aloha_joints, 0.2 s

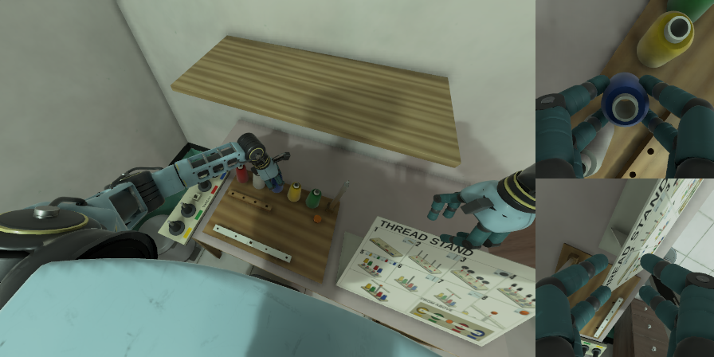R joints 79 82 -74 130 -88 95 23, 361 -301 334, -1 0 -100, -91 -41 1, 29, tips 19 -23 131, 19 23 131, -19 23 131, -19 -23 131. L joints 33 33 -53 89 -128 66 -110, 500 110 98, 19 -32 -93, -86 -51 0, 26, tips 19 21 131, 19 -22 131, -19 -21 131, -19 21 131. Torso joints 844. Base. Head 18 58. Camera 119 20 730, 50 16 -85, 31 -95 0
[0.573, 0.581, -0.926, 1.559, -2.226, 1.150, -1.914, 0.23, 0.019, 0.021, 0.131, 0.019, -0.022, 0.131, -0.019, -0.021, 0.131, -0.019, 0.021, 0.131, 1.383, 1.438, -1.293, 2.272, -1.530, 1.662, 0.409, 0.26, 0.019, -0.023, 0.131, 0.019, 0.023, 0.131, -0.019, 0.023, 0.131, -0.019, -0.023, 0.131, 0.844, 0.000, 0.000, 0.000, 0.313, 1.011]

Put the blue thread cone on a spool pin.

[0.614, 0.655, -0.850, 1.753, -2.180, 1.316, -1.810, 0.10, 0.019, 0.014, 0.129, 0.019, -0.010, 0.128, -0.019, -0.008, 0.127, -0.019, 0.008, 0.127, 1.384, 1.439, -1.292, 2.273, -1.529, 1.663, 0.409, 0.27, 0.019, -0.023, 0.131, 0.019, 0.023, 0.131, -0.019, 0.023, 0.131, -0.019, -0.022, 0.131, 0.844, 0.000, 0.000, 0.000, 0.310, 1.011]
